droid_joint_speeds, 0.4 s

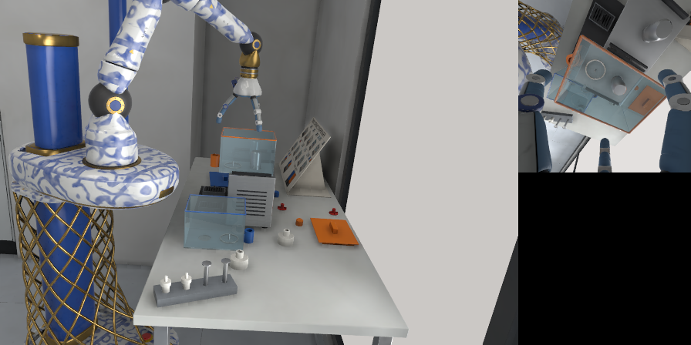R joints -60 17 -2 104 0 59 29, 285 365 1070, 0 0 -100, 87 49 0, 142, tips 0 -87 143, 76 44 143, -76 44 144. Torso joints 581. Base. Camera 915 -807 1349, -41 85 -32, 89 46 9

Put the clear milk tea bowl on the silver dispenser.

[0.00, 0.00, 0.00, 0.00, 0.00, 0.00, 0.01, 0.00, 0.000, 0.000, 0.000, 0.000, 0.000, 0.000, 0.000, 0.000, 0.000, 0.000, -0.045, 0.026, 0.000]
